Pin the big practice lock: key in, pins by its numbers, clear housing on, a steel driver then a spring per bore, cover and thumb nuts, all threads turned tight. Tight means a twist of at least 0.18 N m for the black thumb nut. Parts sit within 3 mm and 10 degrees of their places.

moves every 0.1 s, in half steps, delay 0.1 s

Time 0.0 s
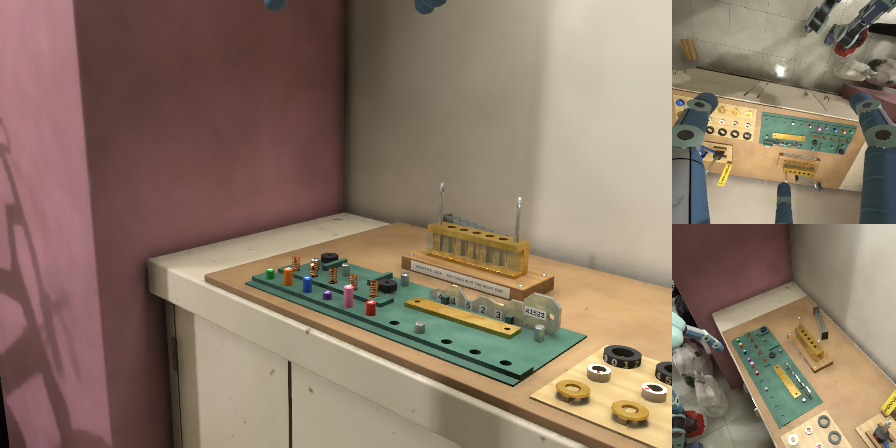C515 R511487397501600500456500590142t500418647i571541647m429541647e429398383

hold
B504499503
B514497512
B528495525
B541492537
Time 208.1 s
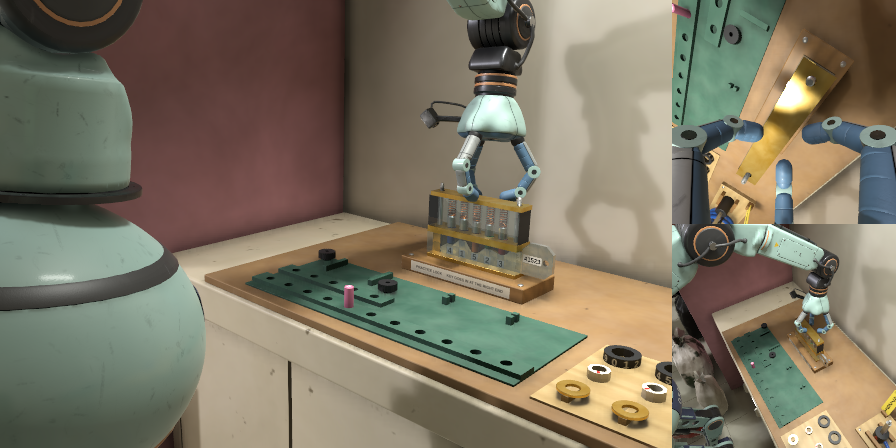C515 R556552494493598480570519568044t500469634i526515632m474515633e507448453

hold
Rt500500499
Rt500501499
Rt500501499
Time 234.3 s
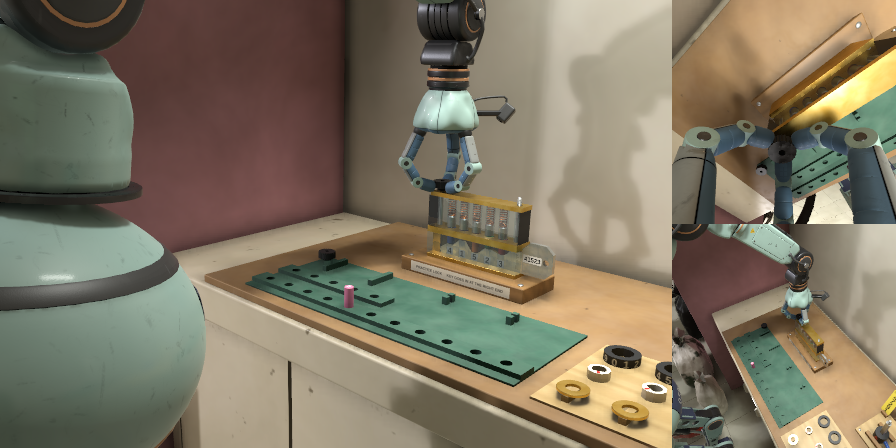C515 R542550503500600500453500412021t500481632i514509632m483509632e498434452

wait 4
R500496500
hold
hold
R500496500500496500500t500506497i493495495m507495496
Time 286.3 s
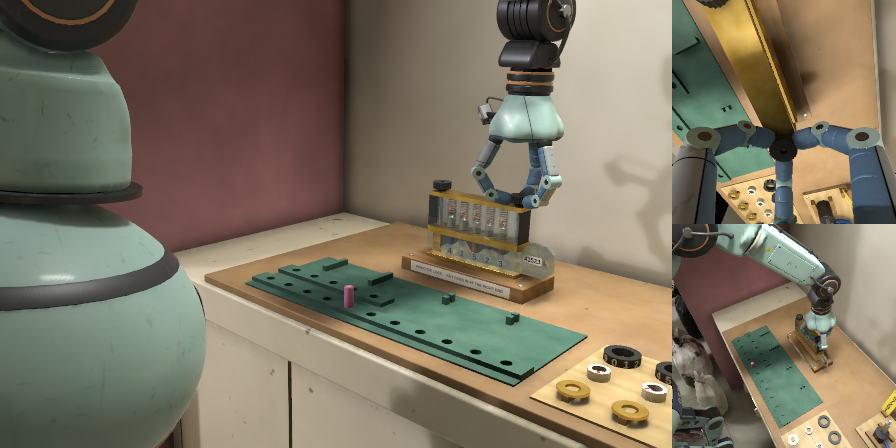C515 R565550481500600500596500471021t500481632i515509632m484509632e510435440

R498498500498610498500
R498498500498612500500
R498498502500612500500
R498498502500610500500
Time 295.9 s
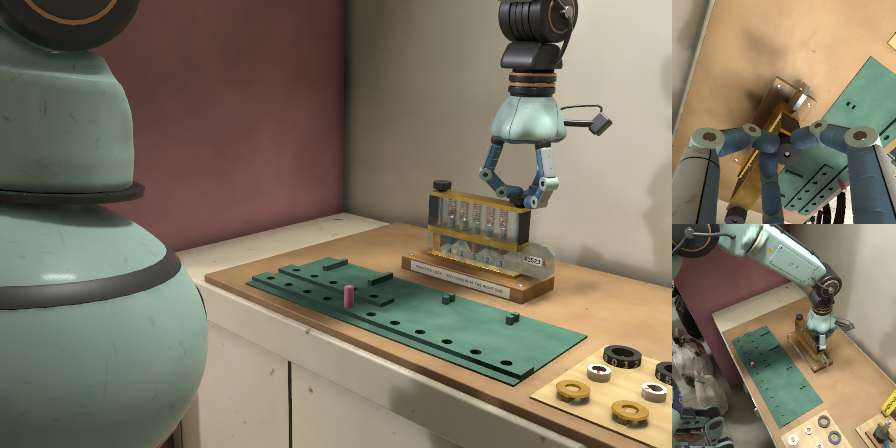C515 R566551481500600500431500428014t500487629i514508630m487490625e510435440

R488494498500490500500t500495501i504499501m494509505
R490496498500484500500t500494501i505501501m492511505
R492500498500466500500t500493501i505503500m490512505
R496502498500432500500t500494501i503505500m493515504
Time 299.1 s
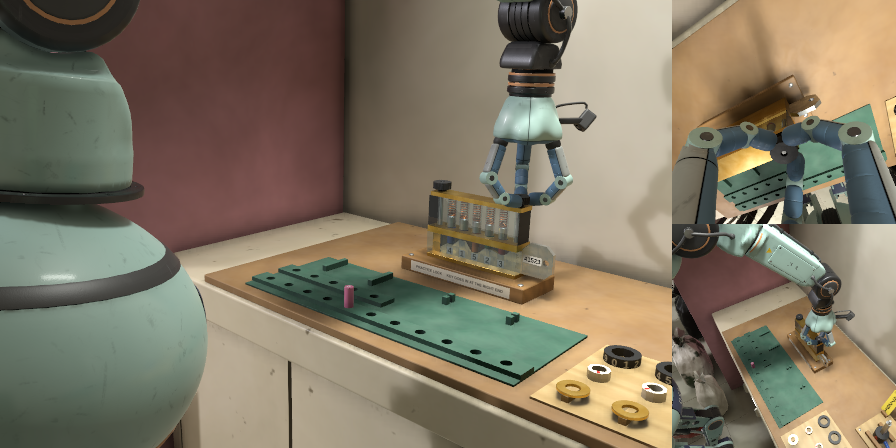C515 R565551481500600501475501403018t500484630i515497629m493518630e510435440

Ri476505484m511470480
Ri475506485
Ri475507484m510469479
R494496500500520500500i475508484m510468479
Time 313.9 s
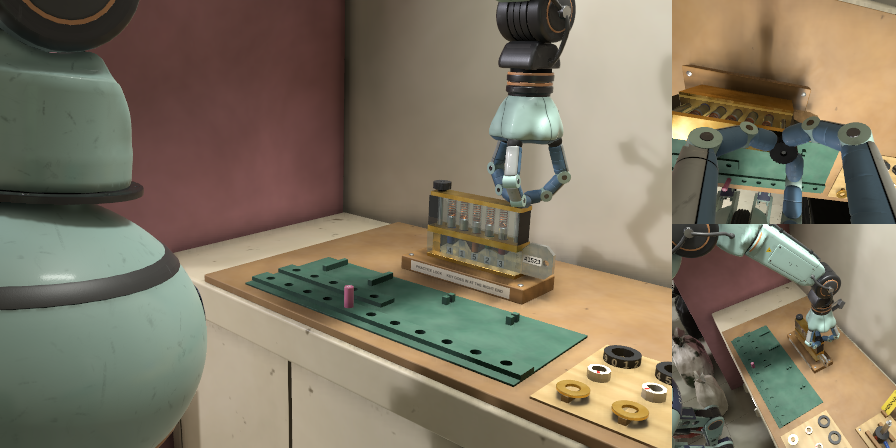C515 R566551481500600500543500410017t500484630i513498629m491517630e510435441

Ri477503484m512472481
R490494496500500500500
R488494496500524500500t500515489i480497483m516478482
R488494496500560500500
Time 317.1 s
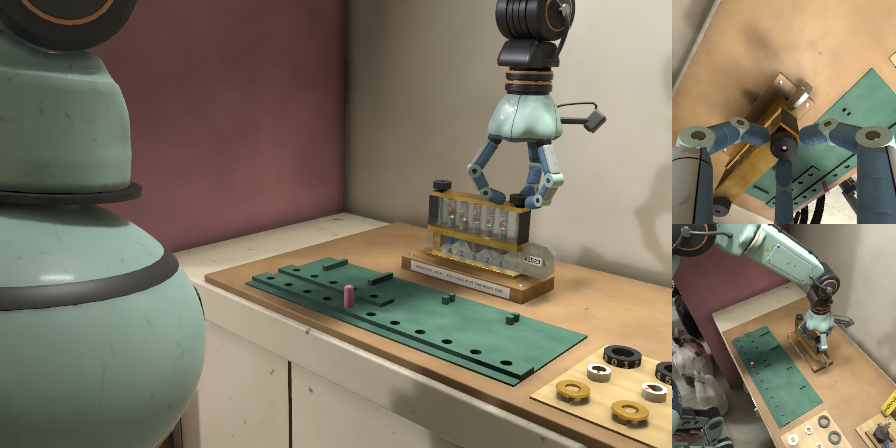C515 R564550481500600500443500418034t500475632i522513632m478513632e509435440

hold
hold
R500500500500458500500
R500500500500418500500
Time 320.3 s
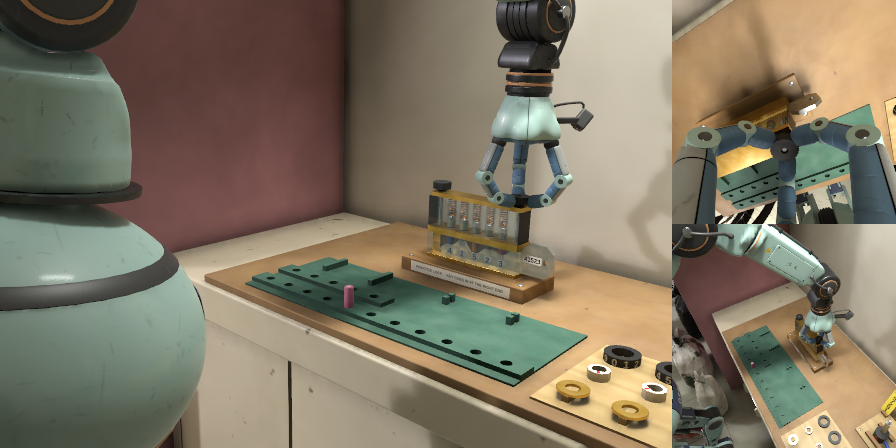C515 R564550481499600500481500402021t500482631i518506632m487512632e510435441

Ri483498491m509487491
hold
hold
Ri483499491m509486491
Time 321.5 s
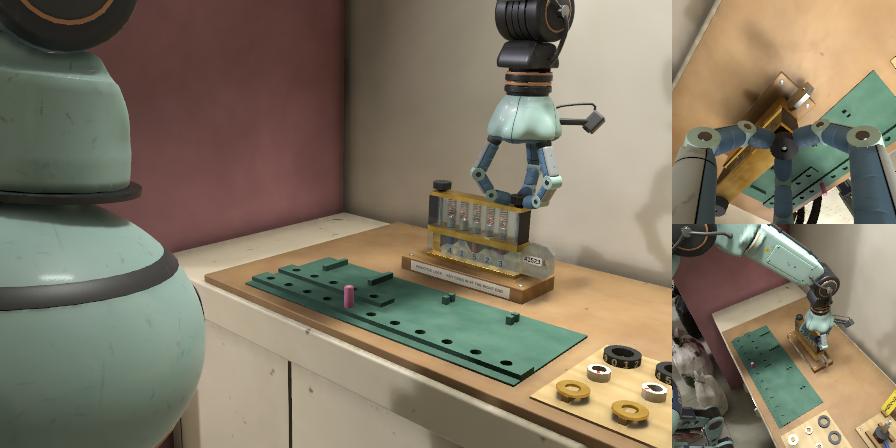C515 R564550481500600501444500417020t500482631i517508632m485506631e509435440

Ri481496488m513493491
hold
hold
Rt500507495i486495491m511496494
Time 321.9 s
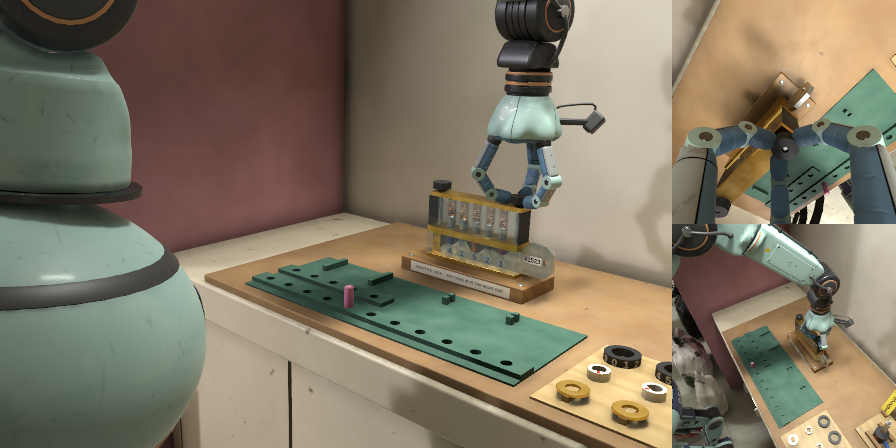C515 R564550481500600500444500417020t500483631i518508632m484503631e509435441

Rt500503499i494498498m504499499
Rt500499500i501500500m499500500
Rt500497500i502502500m497501500
Rt500495499i503503499m496502499
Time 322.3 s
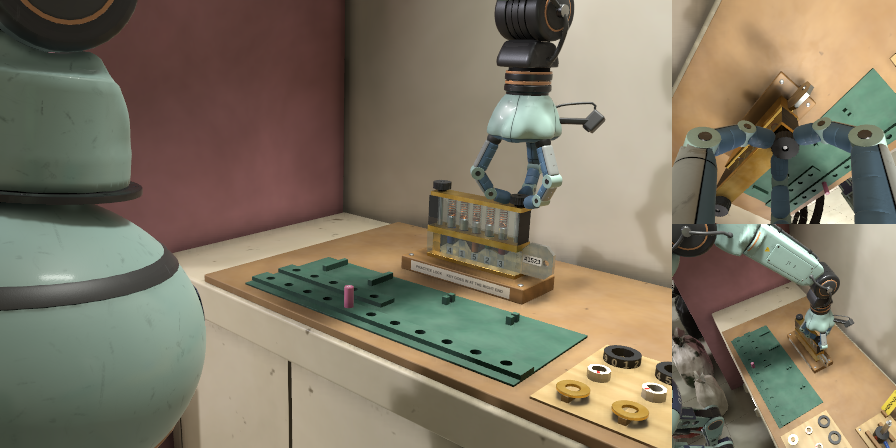C515 R564550481500600500444500417024t500480632i520508633m482504631e509435440

Rt500493500i504505499m494506500
Ri502503500m496507501
Rt500498501
hold
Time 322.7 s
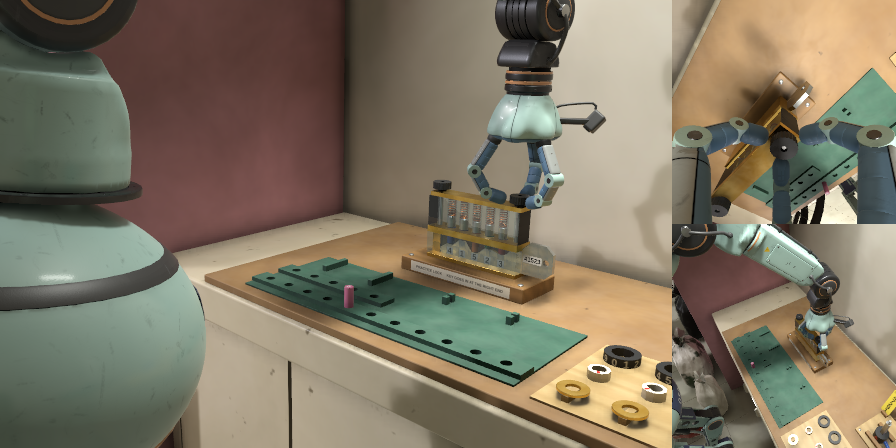C515 R564550481500600501443500418035t500474632i523512632m478511632e509434440

Rm500502501
hold
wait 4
R500502500
hold
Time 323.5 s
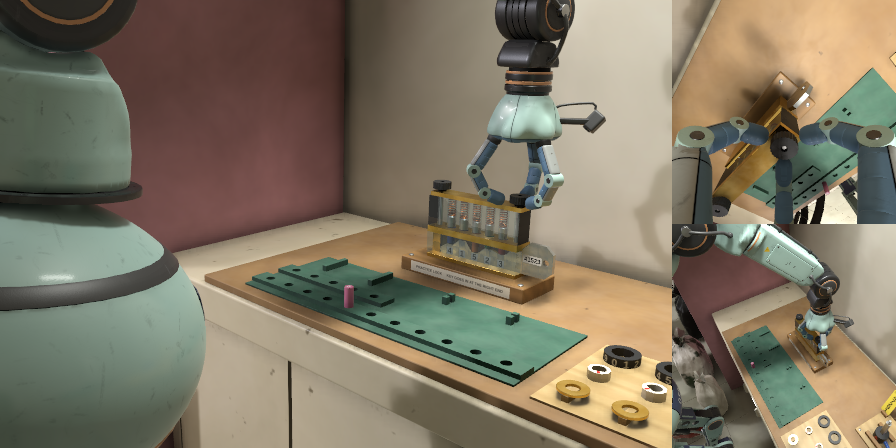C515 R564550481500600501443500418035t500474633i523512632m478513633e509435440

hold
hold
R500482500t500492503i510506507m490506507
R500464498t500488507
R492454492t500490506
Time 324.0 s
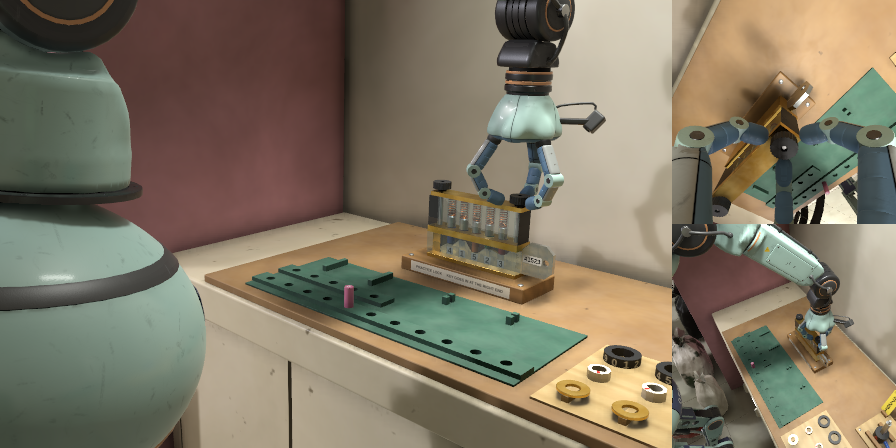C515 R564548481500600501443500418045t500470634i527515636m473515637e508433440

R482452484
R469446469m499501500
R455442457
R449442451
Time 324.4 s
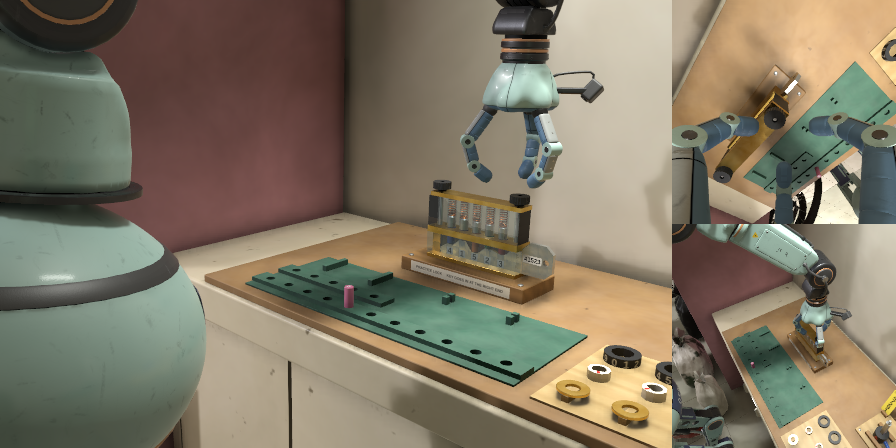C515 R559537476500600501443501418058t500463639i532518639m468519639e501421434

R449446451i500501500
R459456459
R472470472
R486486486
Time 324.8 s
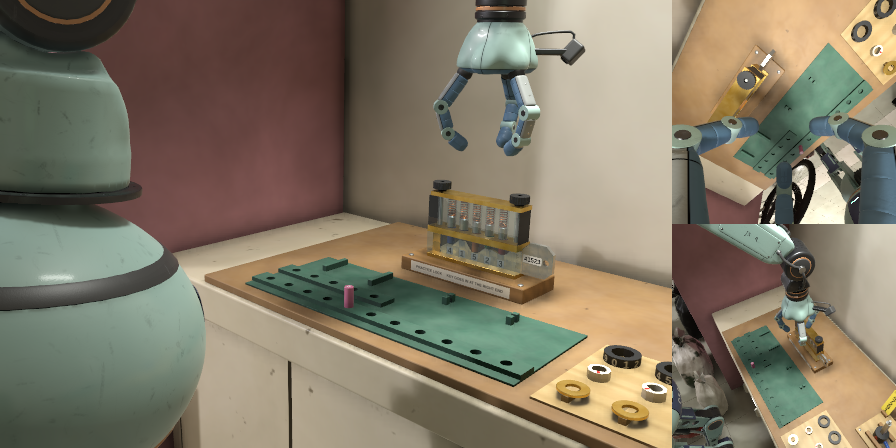C515 R550526466500600501443501418058t500463639i532519639m468519639e492411427

hold
R500500500
hold
hold
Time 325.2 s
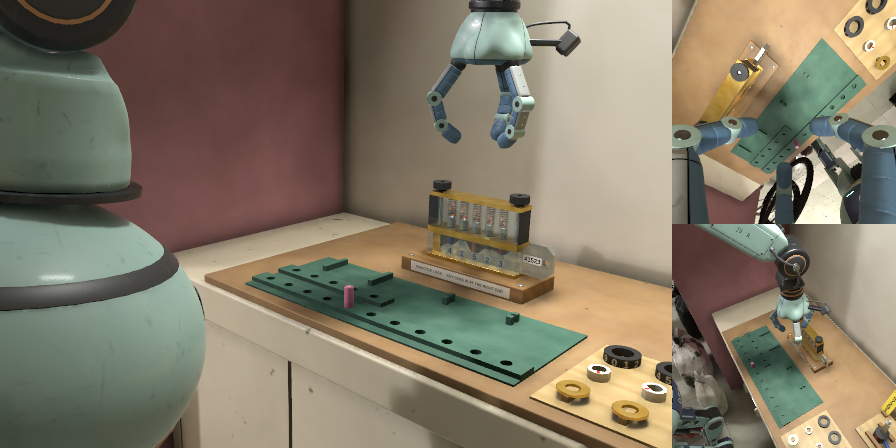C515 R548525465500600501443500418059t500463639i532519639m468519639e492410426

hold
hold
hold
hold
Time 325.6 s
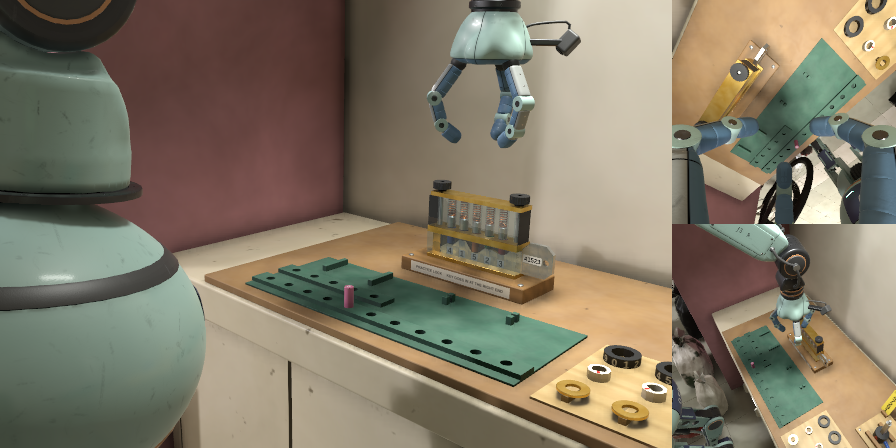C515 R548525465500600501443500418059t500463639i532519639m468519639e492410426

hold
hold
hold
hold
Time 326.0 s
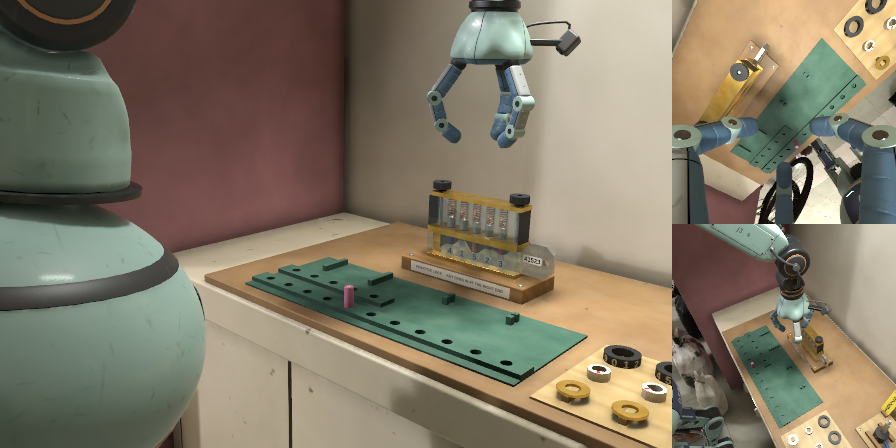C515 R548525465500600501443500418059t500463639i532519639m468519639e492410426

done
